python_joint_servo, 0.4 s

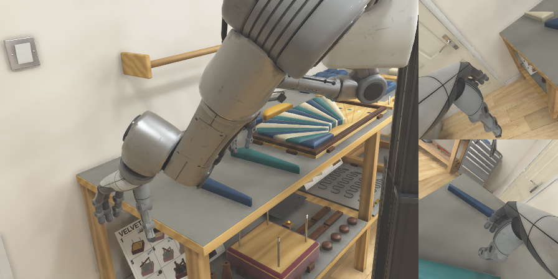R joints -18 21 -22 132 32 -68 -28, 364 -168 896, 6 7 -100, 60 80 9, 45, tips 14 20 134, 25 81 135, 6 81 135, -11 82 131. L joints 30 88 -79 118 9 -18 70, 481 400 973, 0 0 -100, -91 42 0, 104, tips 9 10 133, 25 -112 135, 6 -113 135, -11 -113 131. Torso joints 910. Base. Camera 150 985 1403, 25 -89 -38, -97 -24 -7
right.servo_j([-0.320, 0.375, -0.387, 2.296, 0.554, -1.180, -0.487])
right.gripper.move(0.045)
right.move_thumb(0.014, 0.020, 0.134)
right.move_index(0.025, 0.081, 0.135)
right.move_middle(0.006, 0.081, 0.135)
right.move_ring(-0.011, 0.082, 0.131)
left.servo_j([0.522, 1.538, -1.384, 2.057, 0.159, -0.318, 1.213])
left.gripper.move(0.104)
left.move_thumb(0.009, 0.010, 0.133)
left.move_index(0.025, -0.112, 0.135)
left.move_middle(0.006, -0.113, 0.135)
left.move_ring(-0.011, -0.113, 0.131)
torso.move(0.910)
base.move(0.000, 0.000, 0.000)

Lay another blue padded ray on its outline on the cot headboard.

right.servo_j([-0.063, 0.217, -0.565, 2.118, 0.424, -1.320, -0.403])
right.move_thumb(0.013, 0.021, 0.134)
right.move_middle(0.006, 0.082, 0.135)
left.servo_j([0.518, 1.538, -1.381, 2.057, 0.155, -0.318, 1.216])
